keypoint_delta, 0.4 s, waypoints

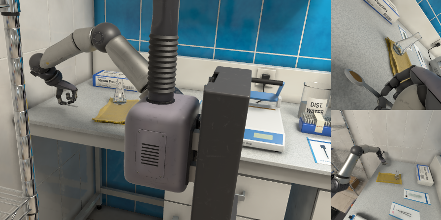R -351 436 1163, 0 100 0, 78 0 63, 0, tips 14 29 91, 16 45 92, 5 37 54, -8 35 48. Camera 481, 2 35 94, 100 -6 0

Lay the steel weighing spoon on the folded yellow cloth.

R608494521495501508503501492t501505498i501495497m500500500r500500500
